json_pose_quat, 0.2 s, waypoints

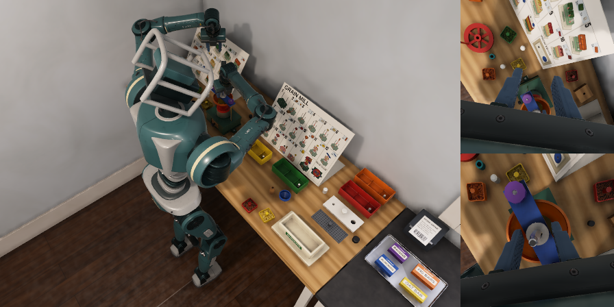R 427 222 203, 10 33 -94, 96 -26 0, 41. L 483 358 362, 19 24 -95, 78 -62 0, 43. Base. Camera -333 -783 1371, 38 47 -79, 78 -63 0
{"right": {"position": [0.427, 0.222, 0.203], "rotation": [0.105, -0.782, -0.598, -0.142], "gripper": 0.041}, "left": {"position": [0.483, 0.358, 0.362], "rotation": [0.068, -0.889, -0.429, -0.142], "gripper": 0.043}, "base": [0.000, 0.000, 0.000]}

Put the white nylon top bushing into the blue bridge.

{"right": {"position": [0.427, 0.223, 0.204]}, "left": {"position": [0.484, 0.358, 0.362]}}
